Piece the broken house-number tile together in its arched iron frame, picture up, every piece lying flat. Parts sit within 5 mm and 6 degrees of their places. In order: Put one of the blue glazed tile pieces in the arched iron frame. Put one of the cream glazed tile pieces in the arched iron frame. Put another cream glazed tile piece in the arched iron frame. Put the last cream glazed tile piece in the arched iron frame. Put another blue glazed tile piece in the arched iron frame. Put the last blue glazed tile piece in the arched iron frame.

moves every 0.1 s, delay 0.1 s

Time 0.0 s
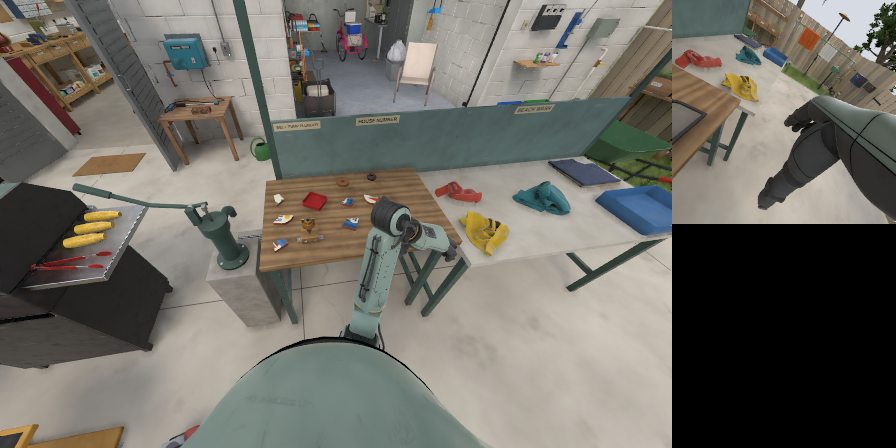C548 R567642352510599512599489507115t519487648i527625649m505626650r484626645e514655287

hold
B503500500
B511500500
B523500500
B534500500
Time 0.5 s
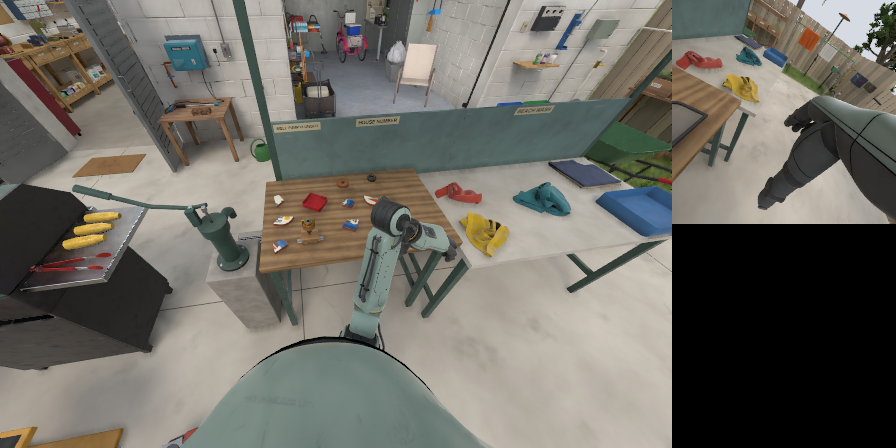C548 R567641353510599513599489507115t519487648i527625649m505626650r484626645e514655287

B543500500
B549500500
B554500500
B556500500
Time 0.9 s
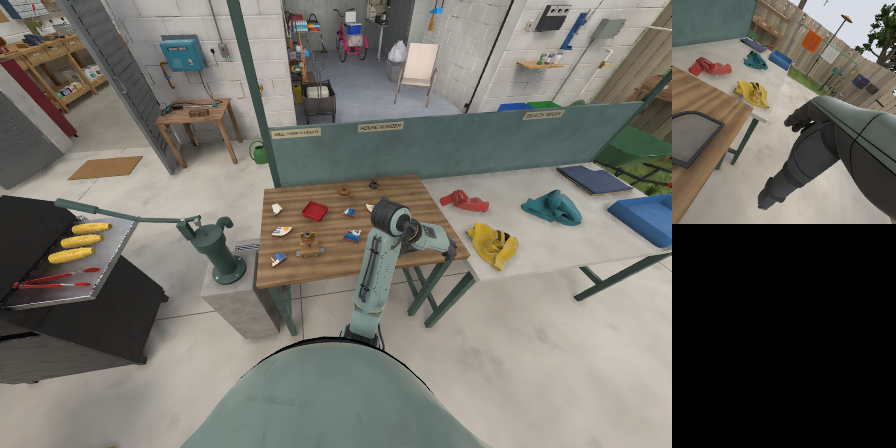C548 R567642352510599512599489507115t519487648i527625649m505626650r484626645e514655283

B556500500
B554500500
B549500500
B541500500
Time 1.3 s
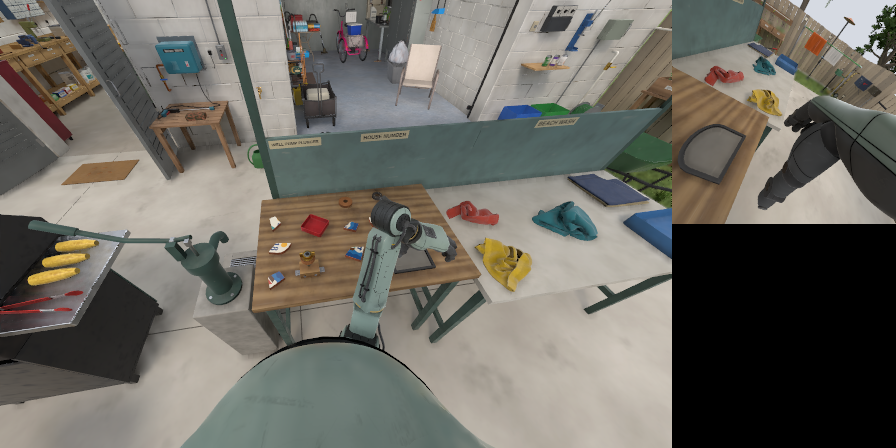C548 R567642352510599512599489507115t519487648i527625649m505626650r484626645e514655283

B532500500
B521500500
B510500500
hold
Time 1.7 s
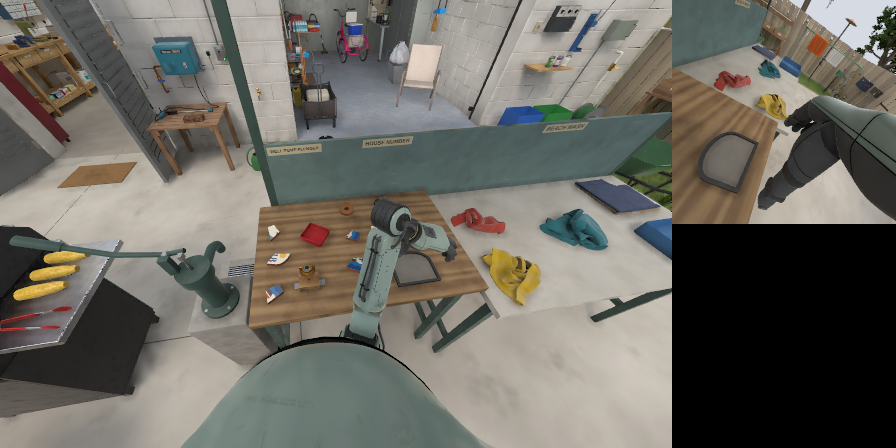C548 R567642352510599512599489507115t519487648i527625649m505626650r484626645e514655285

hold
hold
hold
hold
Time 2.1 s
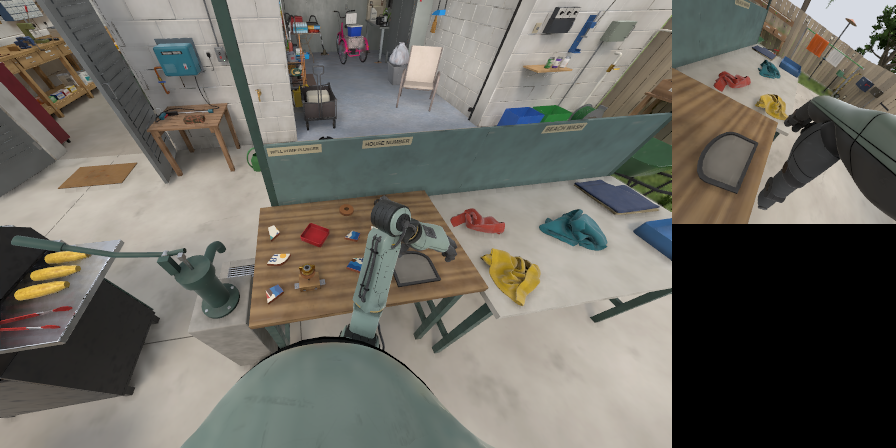C548 R567642352510599512599489507115t519487648i527625649m505626650r484626645e514655287

hold
hold
hold
Ri499500500m500497500
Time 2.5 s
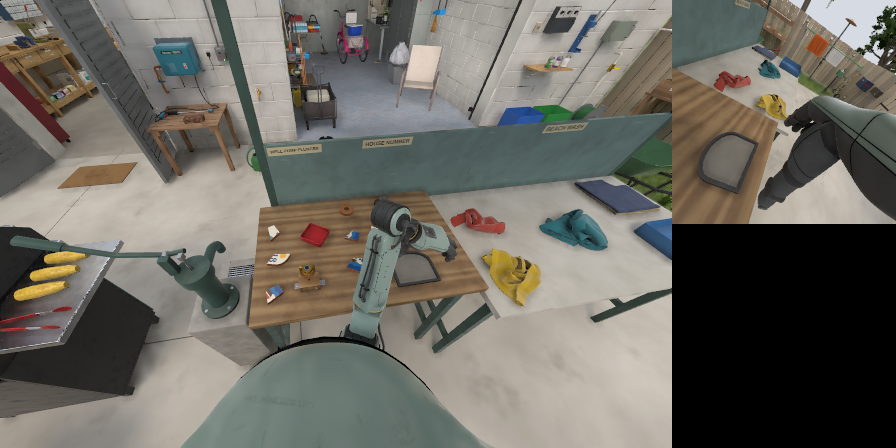C548 R567642352510599512599489507115t519487648i527625649m505626650r484626645e514655287

Ri497500500m500477497r500485501
Ri495500500m501444479r500454492
Ri494500499m502434451r502428461
Rm502454447r503440441
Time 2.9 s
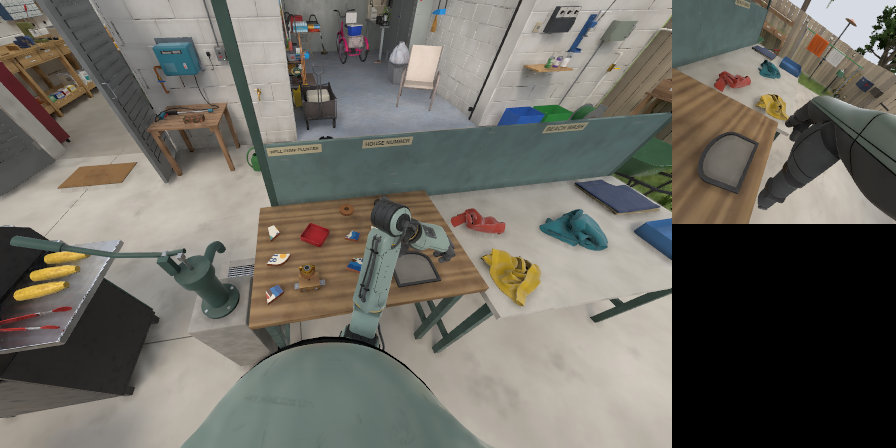C548 R567642352510599512599489507098t519487648i523624649m506583639r484593643e514655287

Ri497502499m502483462r503471449
Rm501497485r501494474
Rm500499495r500499491
Rt500501500i500499500r500501494
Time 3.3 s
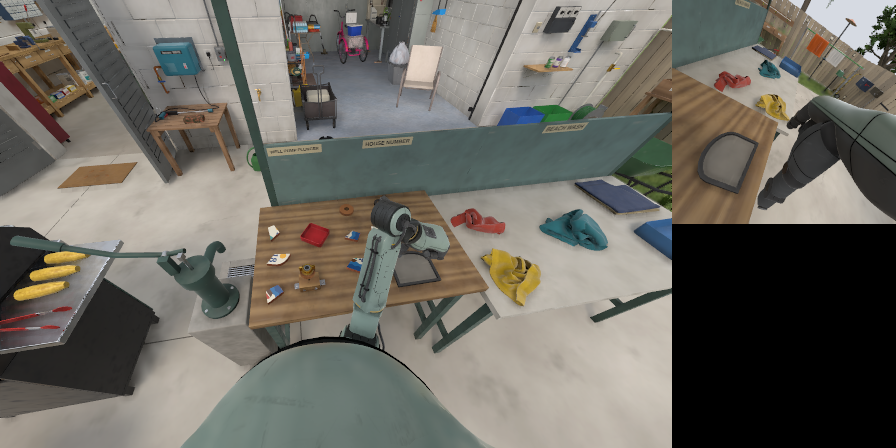C548 R567642352510599512599489507082t520487647i520624649m508553591r486548585e514655287

R496504500500498500500t500504501i500494501m500500499r500501496
R491510499500496500500t500507501i500491501
R481512499499492500500t500509501i500491501
R470512498499486501500t500510500i500490500
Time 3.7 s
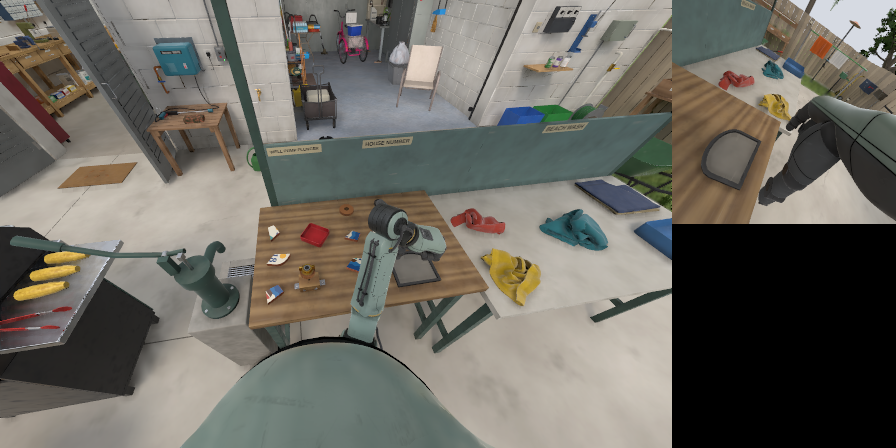C548 R564645352510599512599489511073t520493649i520617650m508552590r486548580e512656284

R464509498499483501500t500511500i500490500
R461506498499482501500t500511500i500489500
R460504498499481501500t500511500i500490500
R461504498499481501500t500511500i500494500
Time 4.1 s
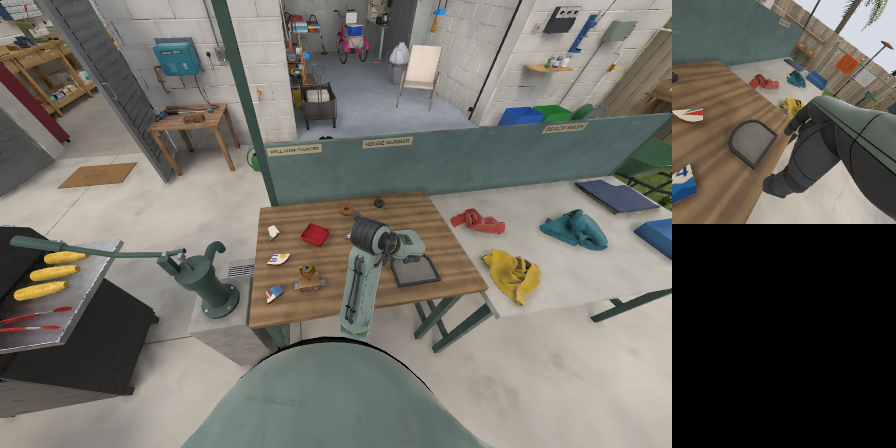C548 R548648351506599512593490536053t520506649i520604650m508552590r486548580e507660276

R461504499498481501500t500504500i500495500
R460503499498481501500t500503500
R460503499499481501500
R460503498499481501500t500511499i501489499m500500498r500500498
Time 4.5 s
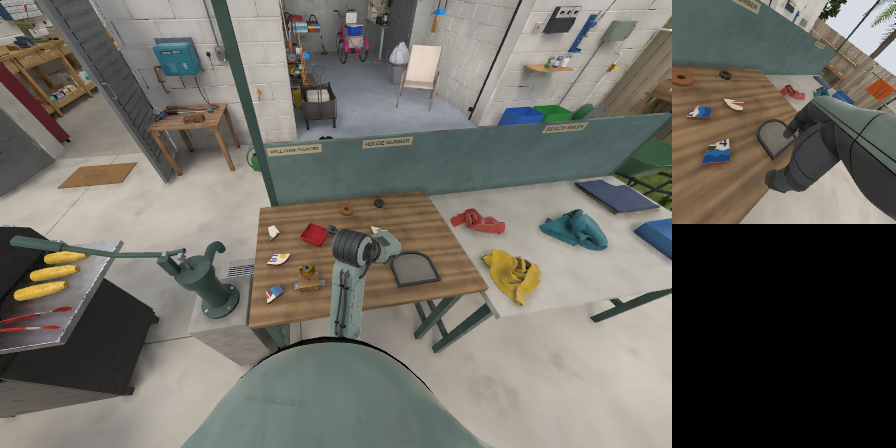C548 R530649351502599511578491562043t520513649i520598650m508552590r486548580e503662269

R460503498498482501500t500501500i500499500m500500501r500500499
R460503499498482501500t499500500m500500501
R460504499498481501500m500500501r500500501
R460504499499481501500t500499500
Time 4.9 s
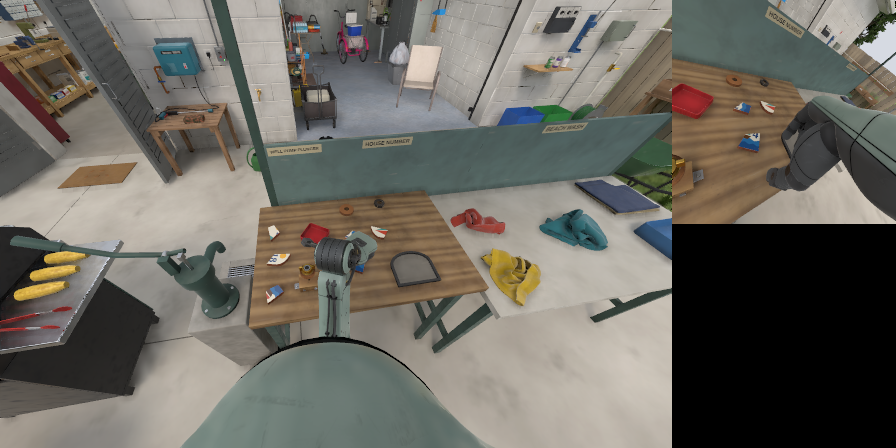C548 R512651350499600509558493581039t519516649i520595650m508552590r486548579e500663265

R460505499499481501500i500501500
R460505498498481500500
R460506499498481500500
R460507499499482501500
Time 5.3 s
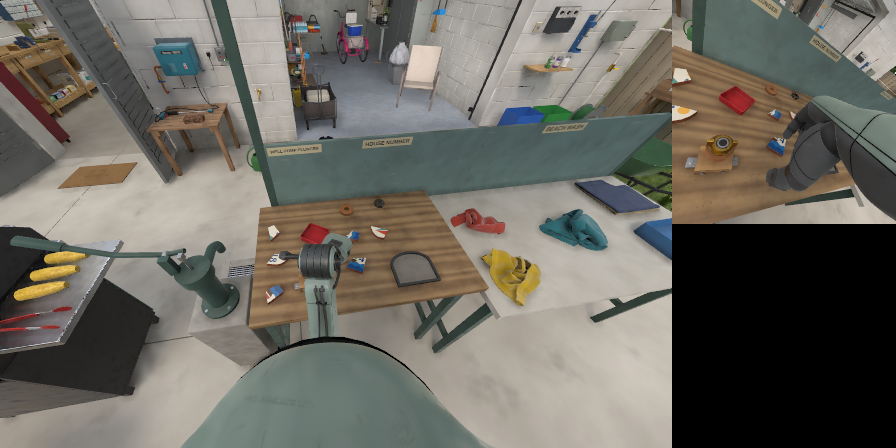C548 R494653349498600506532495594040t520516649i520597650m508552590r486548580e497664262

R460508499499482501500
R460509499499481500500
R460510499499481500500
R459512499499481500500
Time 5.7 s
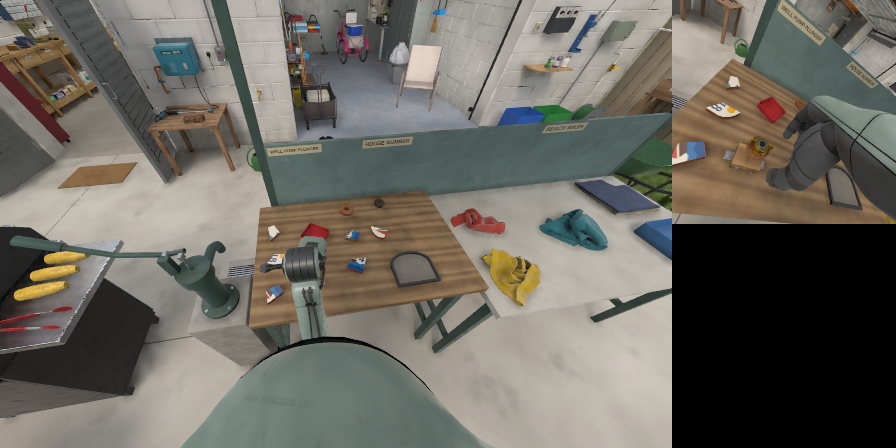C548 R477657348497600504505496600040t520516649i520597650m508552590r486548580e496664260

R459514499499481500500
R459517499499481499500
R460521499499481499500
R460524499499482500500
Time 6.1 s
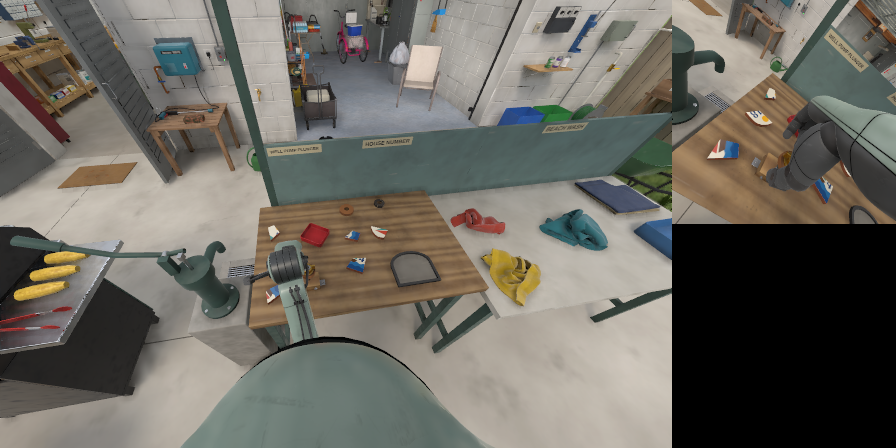C548 R459663347499600502476498597040t520516649i520597650m508552590r486548580e494664259

R461531499499482500500
R464538499500483500500
R472542499500487500500
R482542500500492500500
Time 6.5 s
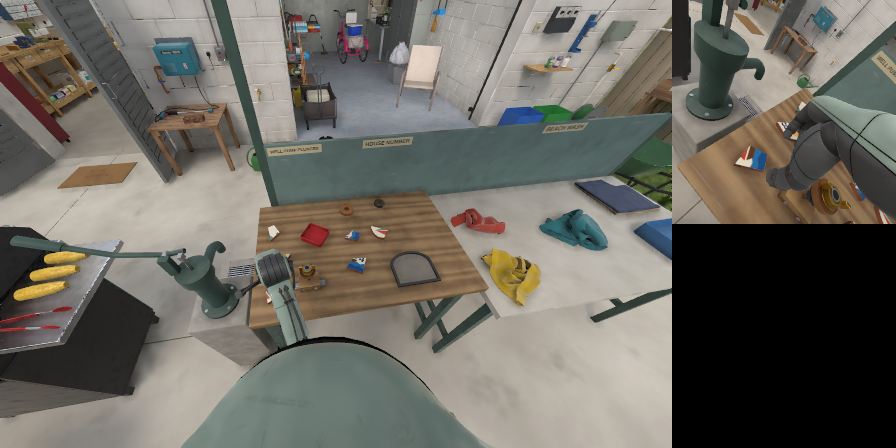C548 R442678346501600500452500587040t520516649i520597650m508552590r486549580e493665257

R491535500500496501500
R496527500
R499516501
hold
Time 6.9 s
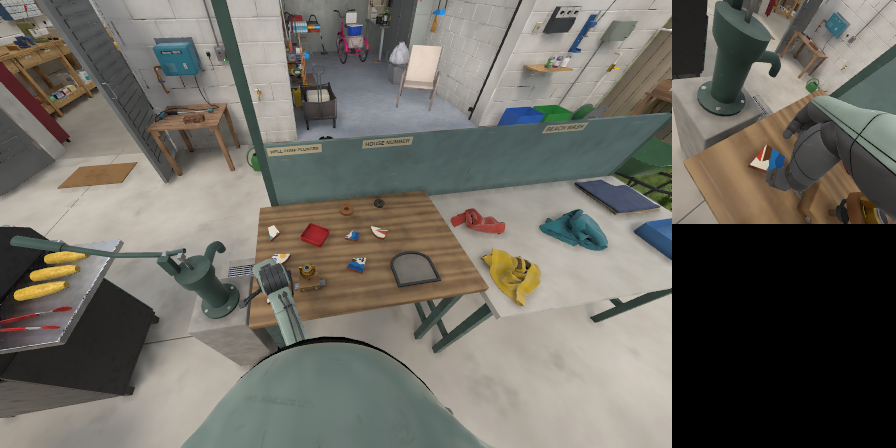C548 R438691346500600500447501585040t520516649i520597650m508552590r486549580e495665253

hold
hold
R501501500
R501503500500499500500
R500505500
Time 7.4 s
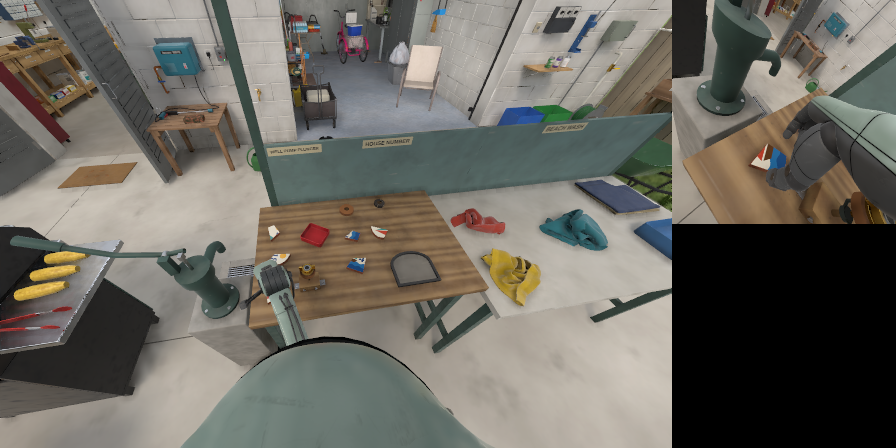C548 R439692347500600500447500585040t520516649i520597650m508552590r486549580e495665252

R500505500
R501505500
R501505501
R501506500
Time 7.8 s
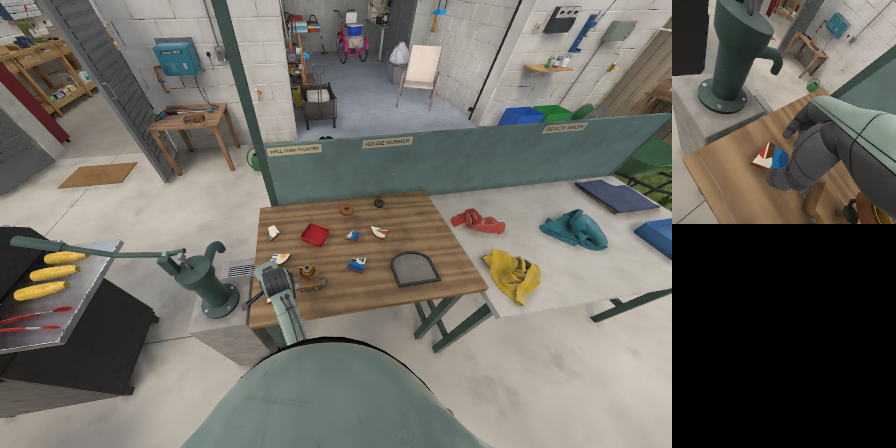C548 R439695347500600500446500584040t520516649i520597650m508552590r486549580e496665251

R501506500
R500505500
R500505500
R501505500
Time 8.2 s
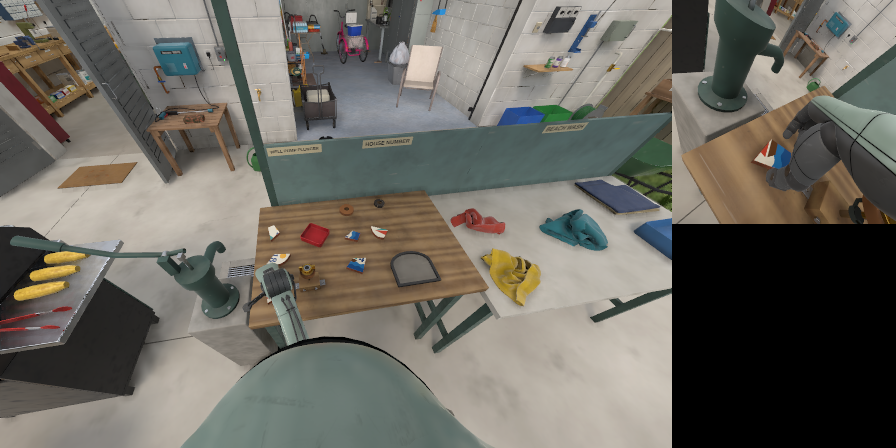C548 R439697347500600500446500584040t520516649i520597650m508552590r486549580e496665251

R501505500
R501506500
R500505500
R500503500
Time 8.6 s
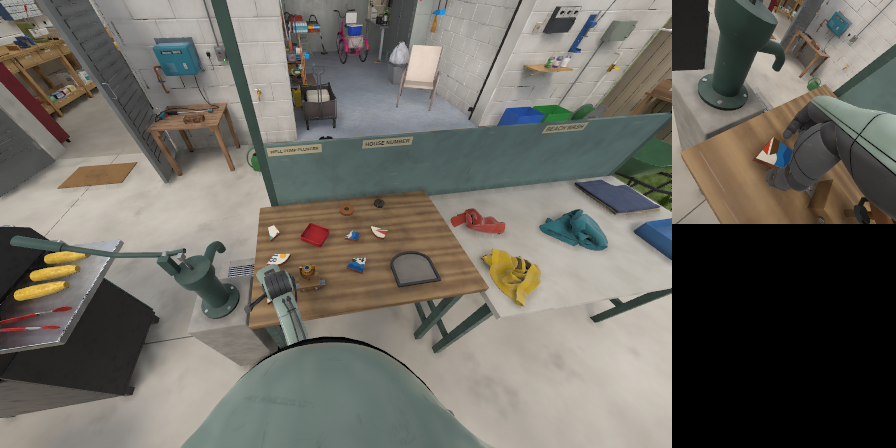C548 R439700347500600500446500584040t520516649i520597650m508552590r486549580e496665250

R500503500
R500504500
R500503500
R500503500
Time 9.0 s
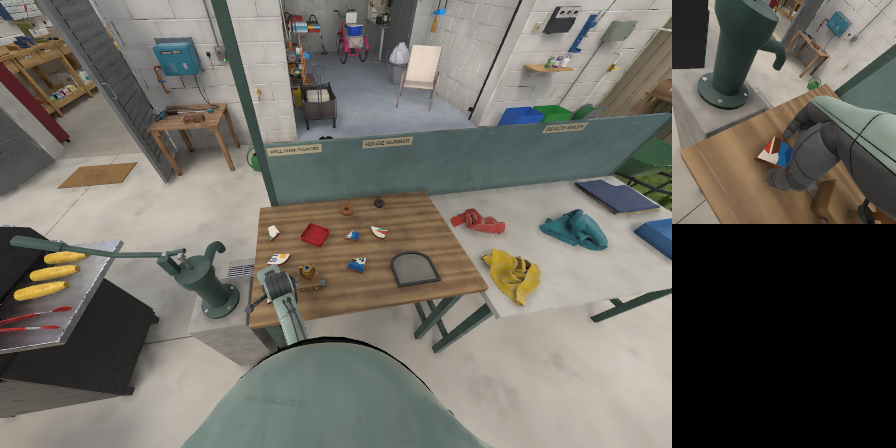C548 R439701347500600500446500584040t520516649i520597650m508552590r486549580e497665249

R500504500
R500504500
R500503500
R500503500
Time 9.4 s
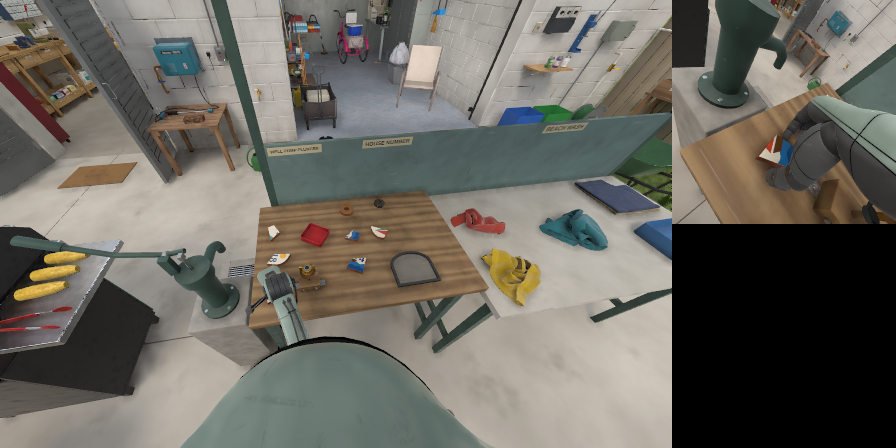C548 R439703347500600500446500584040t520516649i520597650m508552590r486549580e497665249

R500503500
R500503500
R500500500
hold
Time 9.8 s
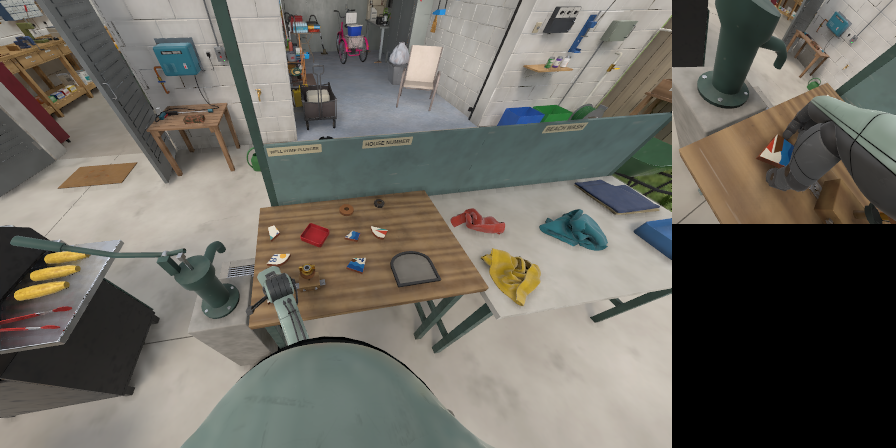C548 R439703347500600500446500584040t520516649i520597650m508552590r486549580e497665249

hold
hold
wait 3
R501498500
R501496500
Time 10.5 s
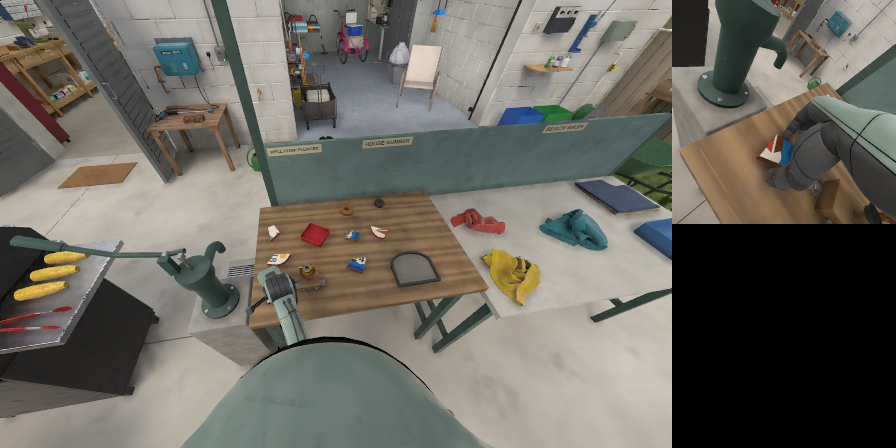C548 R439703347500600500446500584040t520516649i520597650m508552590r486549580e497665249

R500496500
hold
hold
hold
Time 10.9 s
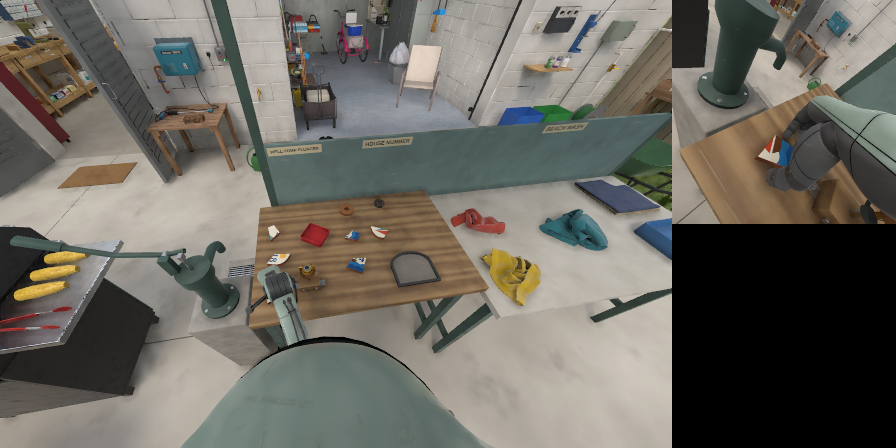C548 R439702347500600500446500584040t520516649i520597650m508552590r486549580e497665249

Rt500504500i500497500
Rt500505500i500495500
hold
Rt500504500i500495500
Rt500504500i500495500
Ri500495500
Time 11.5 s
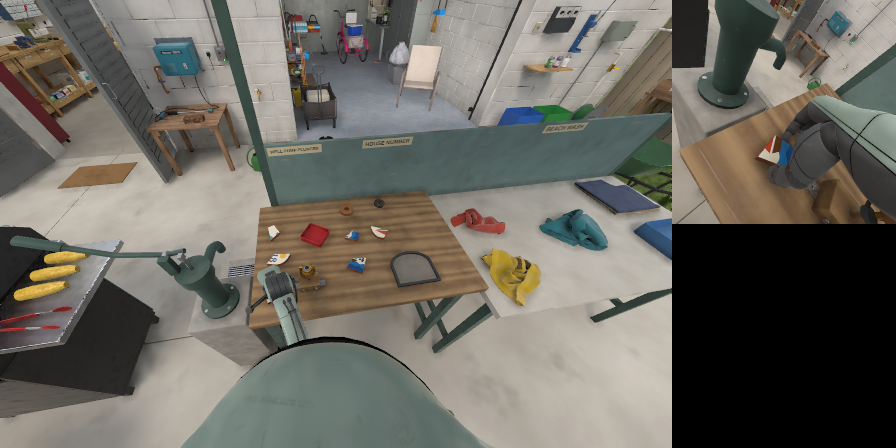C548 R439702347500600500446500584032t520521649i520592650m508552590r486549580e497665249

Rt500503500i500495500
Rt500504500i500495500
Rt500504500i499500500
Rt500503499i500497499
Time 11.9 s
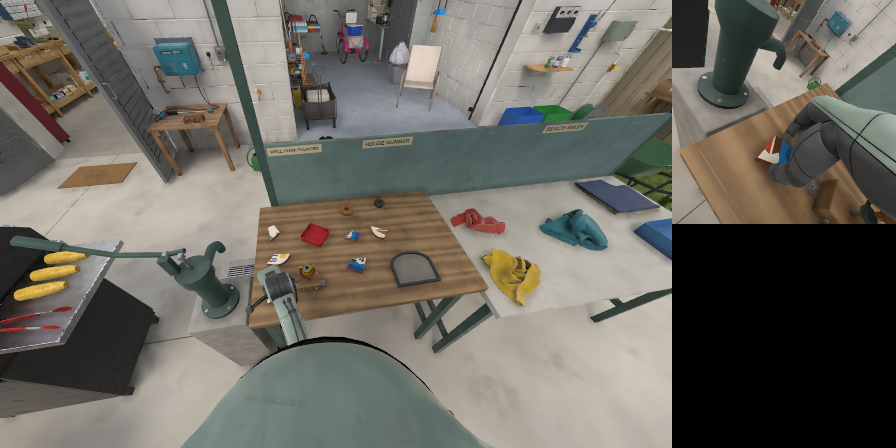C548 R439702347500600500446500584026t519524649i520587650m508552590r486549580e497665249

Rt501508498i501491498m500500497r500500497
Rt501513498i502484497m500500496r500500496
R500495500t501514497
R500486500t501515497i502485497m500500496r500500497
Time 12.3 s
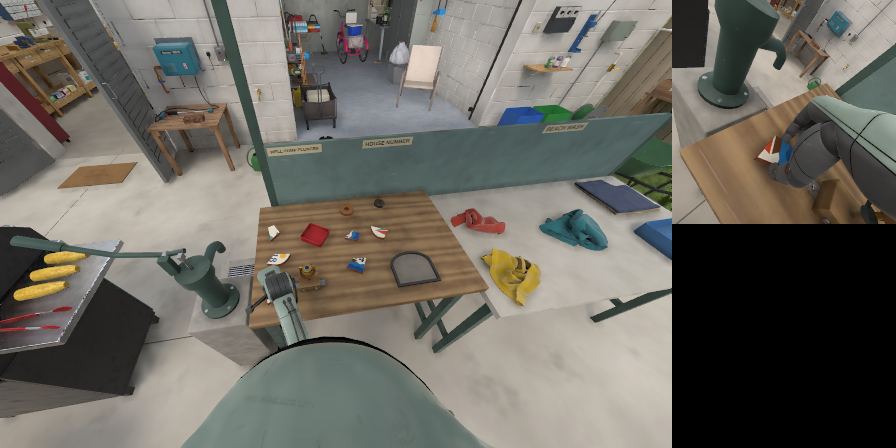C548 R439702347500600500446500584025t520525648i520585650m508552586r486549577e497665249

R504480508500504500500m500500496r500500497
R510478522500511500500m500500496r500500497
R514481532500516499500m500500496r500501497
R517486536500518499500m500500496r500501497
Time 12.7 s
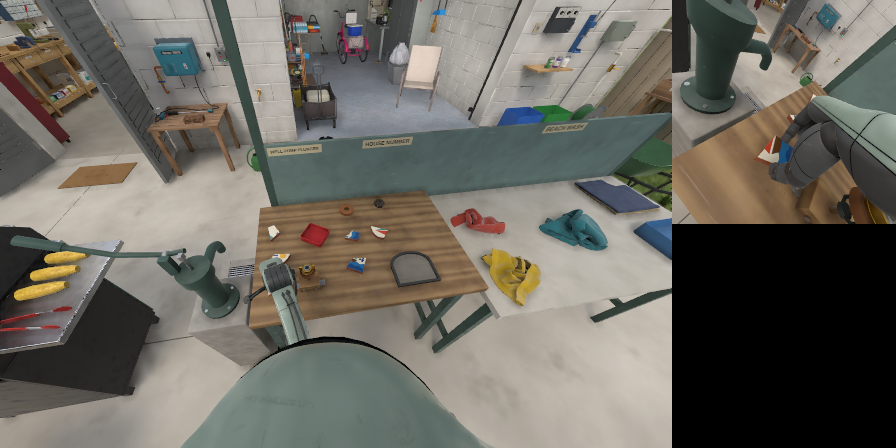C548 R442693353500600500456500590024t520525648i520585650m508552582r486549573e495665253

R518490537500519500500
R519492536500519500500m500500497r500501497
R520493534500519499500
R521494534500519499500m500501498r500501498
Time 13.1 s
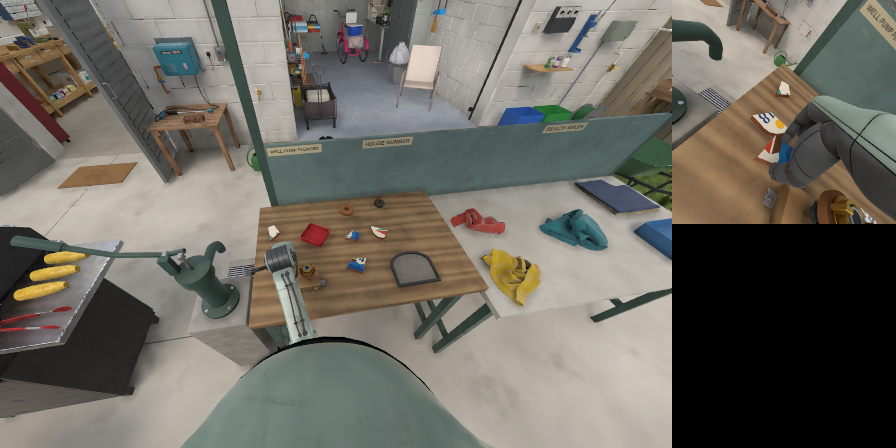C548 R450689369500600499483501599024t520525648i520585650m508553578r486550570e491663265

R521495533500519500500
R522495532501519500500t500515497m500501499r500501499
R523495531501519499500
R523496529500519499500
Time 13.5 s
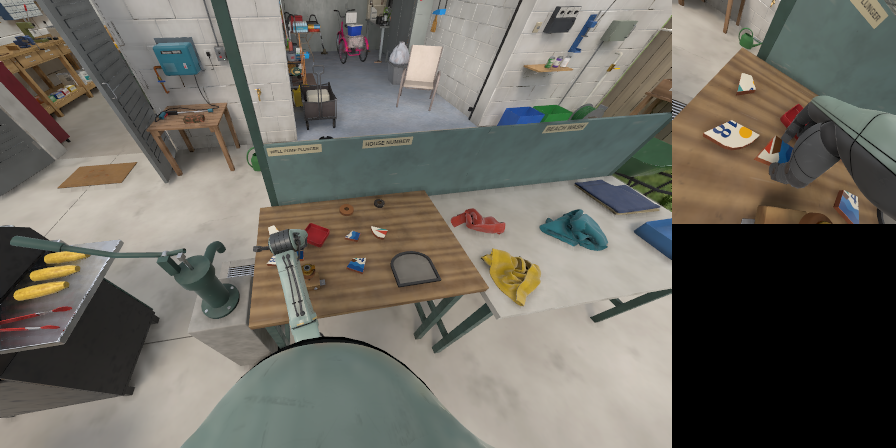C548 R460687383499600499512501599025t519525648i520585650m508554576r486551568e488660276

R525496527500519499500
R526496526500519499500
R526497525500519500500
R528497523501519500500
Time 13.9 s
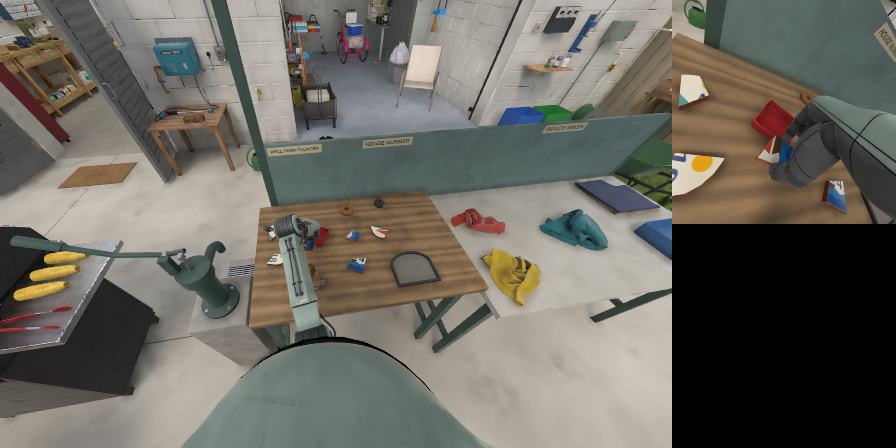C548 R471686395499600498540502592025t519525648i520585650m508554576r486551568e487655287

R529497521501519499500
R531497519500519499500
R532498517500519500500
R534498514500519500500
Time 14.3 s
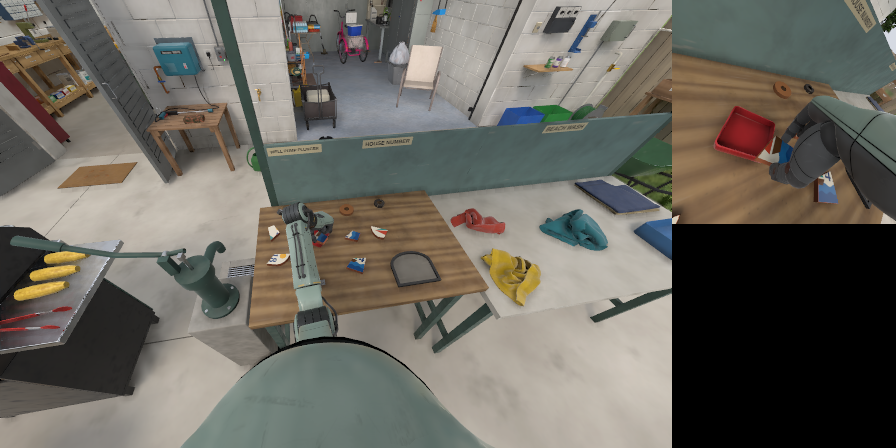C548 R484685404499600499565502576025t519525648i520585650m508554576r486551568e487650297

R536498511500519499500
R539499507500519499500
R542499503500518500500
R546499499500519500500
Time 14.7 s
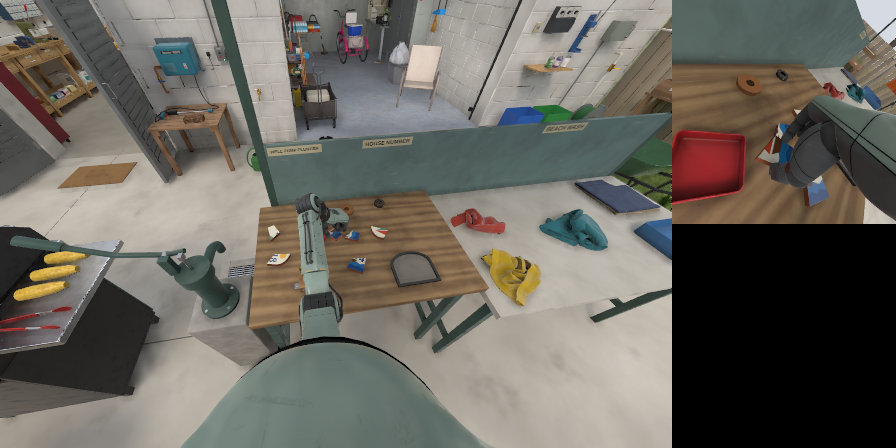C548 R501685409498600499584502554025t519525648i520585650m508554576r486551568e490645305

R548501493500519500500
R550501487500517500500
R551502481500516499500
R550502476500514499500
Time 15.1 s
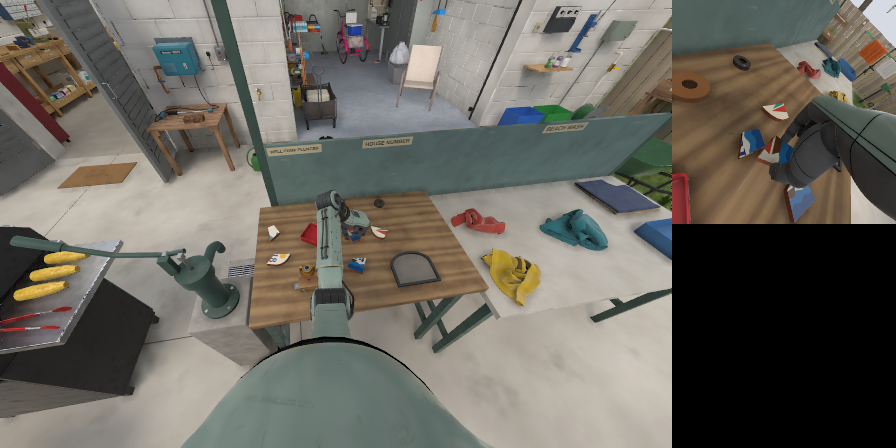C548 R523685405497600500596503529025t519525648i520585650m508554576r486551568e497643308

R547503472500512500500
R546504469500511500500
R544505468500509499500
R542506465499507499500
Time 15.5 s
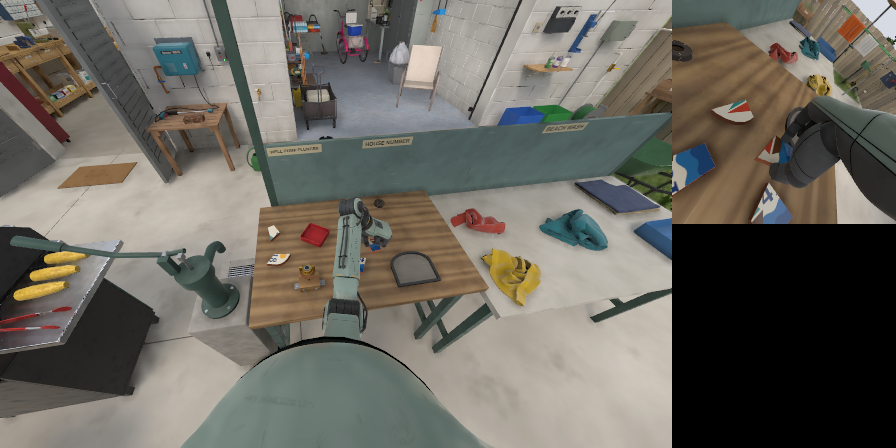C548 R543687392497600501599503511025t519525648i520585650m508554576r486551568e505647302

R540507463499506500500
R539507463500506500500
R535509464500505500500
R530511468499503499500
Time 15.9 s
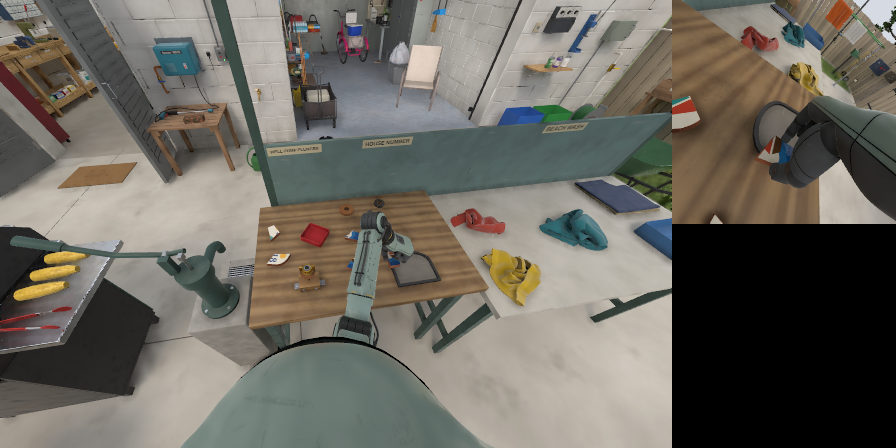C548 R561690376497600501600503502025t519526648i520585650m508554576r486551568e511653292

R522511475499502499500
R514511484
R507509493
R502504498
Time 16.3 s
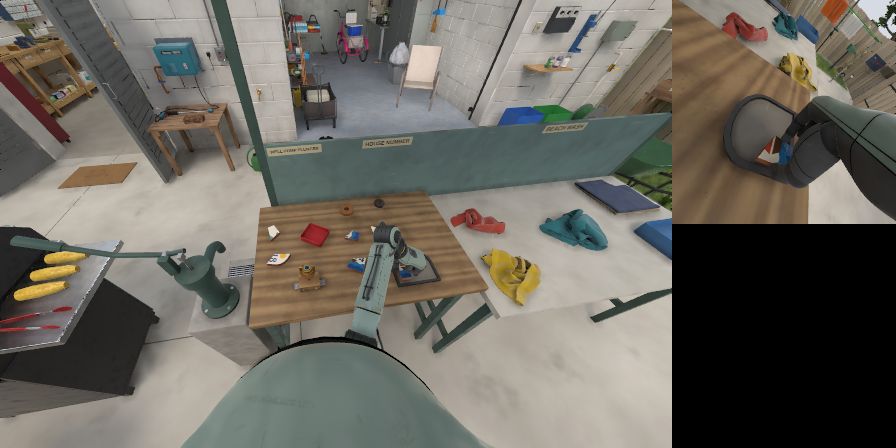C548 R570695367497600500600503499025t519526648i520585650m508554576r486551568e513656284

R500500500
hold
hold
R500504501500501500500
R500509501
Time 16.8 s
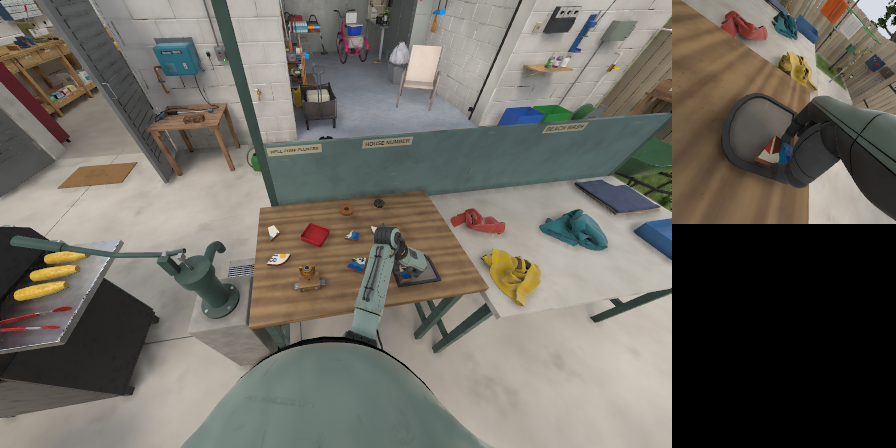C548 R570696366497600500600503499025t519526648i520585650m508554576r486551568e513657283

R500510501
R500509500
R499505498
R499502497
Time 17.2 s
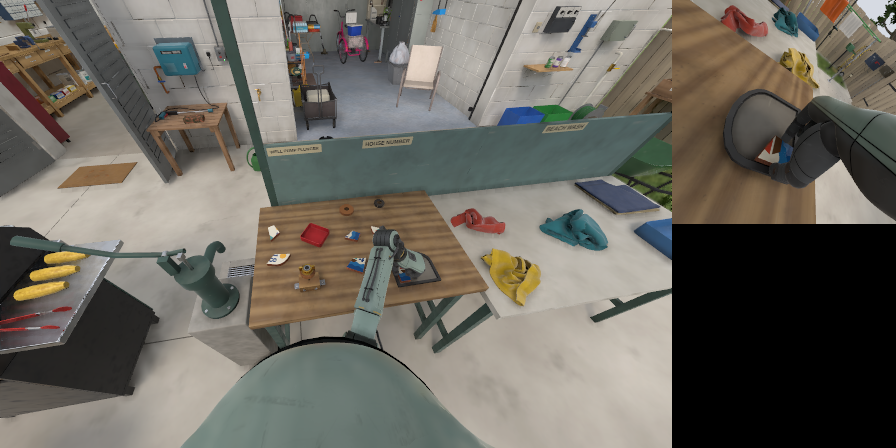C548 R570700367497600500600503498025t519526648i520585650m508554576r486551568e513657283

R499500498
hold
hold
Rt501511498i501489498
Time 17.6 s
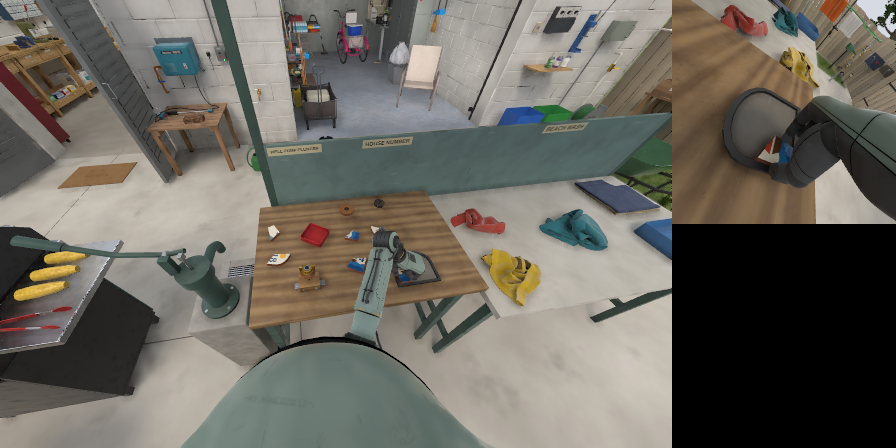C548 R570700366497600500600503498025t519525648i520585650m508554576r486551568e513657282

Rt500504500i500496500
Rt500499500i500501500
hold
Ri500501500
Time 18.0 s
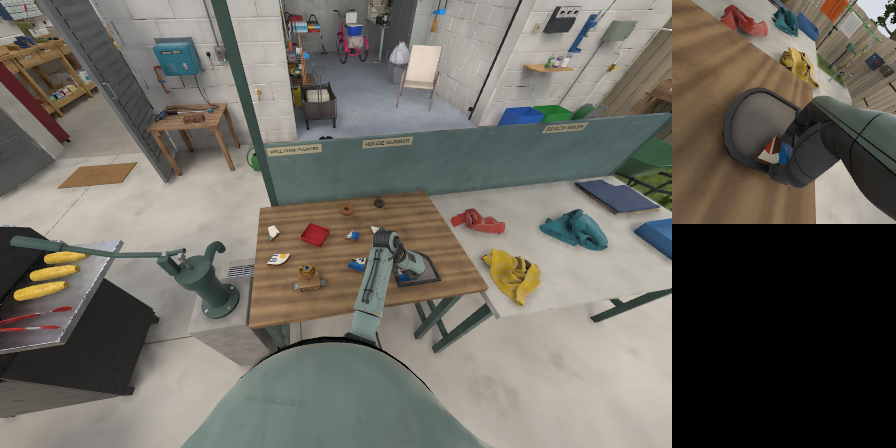C548 R570700366497600500600503498027t519524649i519586650m508554576r486551568e513657282

Rt500499500i500501500
Rt500497500i500503500
Rt500493500i500507500m500499504r500499503
Rt500491500i500510500m500498508r500498507
Rt500489500i500511500m500498509r500497508
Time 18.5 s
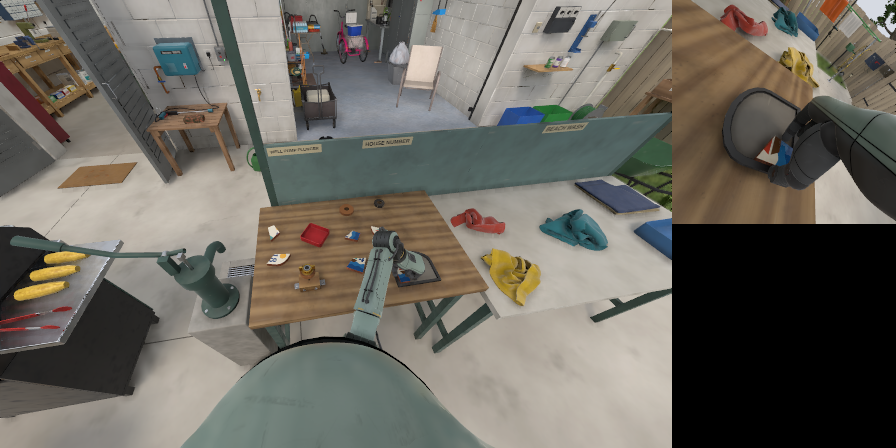C548 R570700366497600500600503498034t519519648i519592650m508553578r486551569e513657282

Rt500489500i500512500m500500507r500498508
Rm500501506
Rr500500503
hold
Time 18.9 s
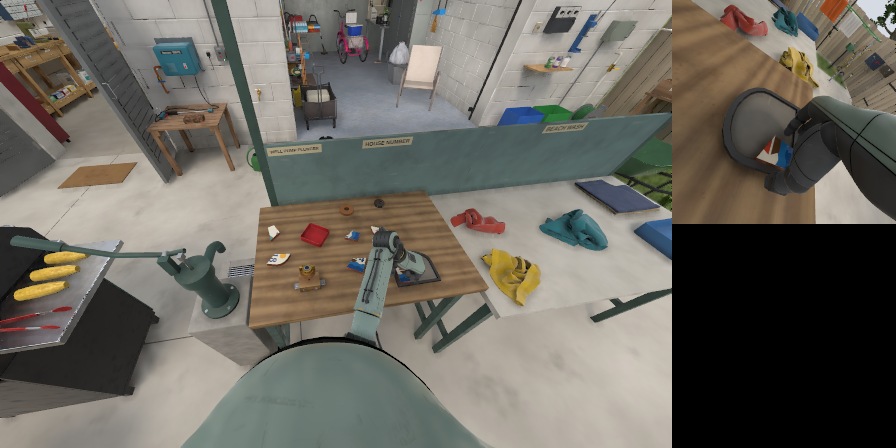C548 R570700366497600500600503498052t519508649i519605650m508552588r486548578e513657282

Rm500500501r500500501
hold
R500498500
R500491500
R498482502
R489477513502501501500
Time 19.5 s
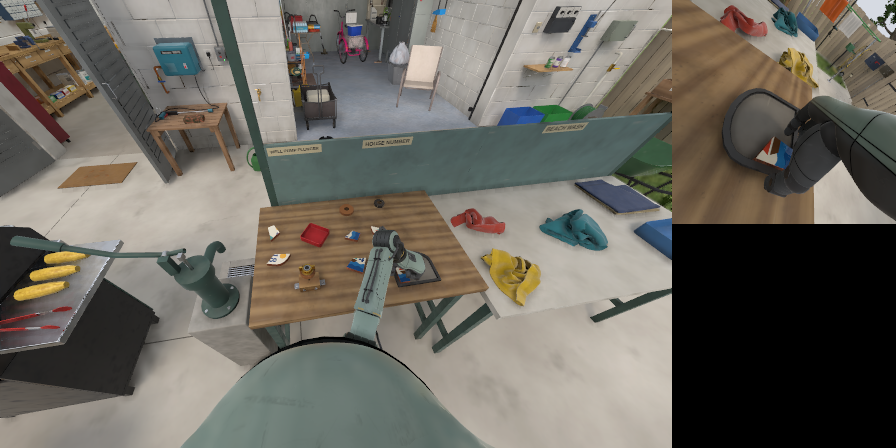C548 R570698366497600500600503498053t519507648i519605650m508552589r486548580e513657282

R478476526504502500500
R470481534504502500500
R465487537505503500500
R462490537506503499500
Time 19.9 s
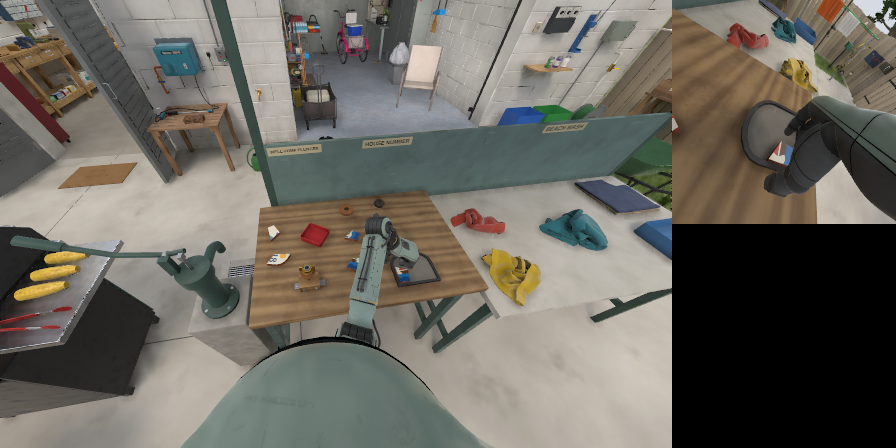C548 R561689376497600505600503496053t519507648i519605650m508552589r486548580e511654290

R459492535506503499500
R457494533506503500500
R456495531506503500500
R454496528507503499500
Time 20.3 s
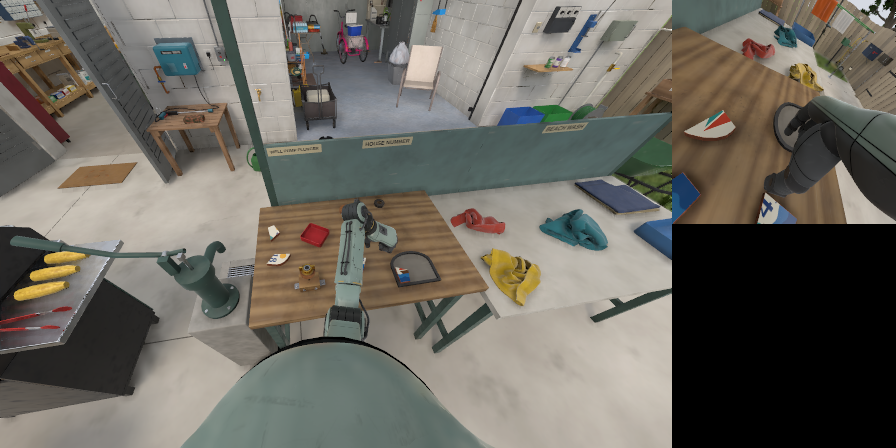C548 R544685392499599514600502491053t519507648i519605650m508552589r486548580e505649299

R452496525507504499500
R450497521507504499500
R448498517508503499500
R447499512508503499500
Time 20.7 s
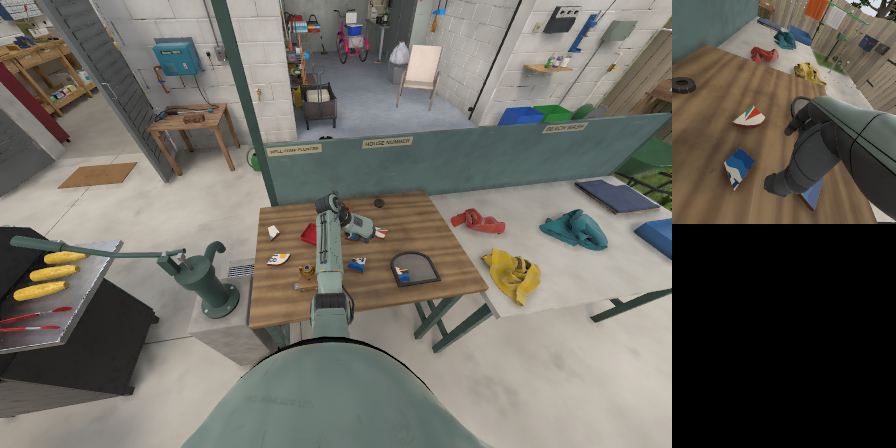C548 R523684403502597524599501486053t519507648i519605650m508552589r486548580e495645306

R446500507507504499500
R445501503507504499500
R445501499507503499500
R445503494507503499500
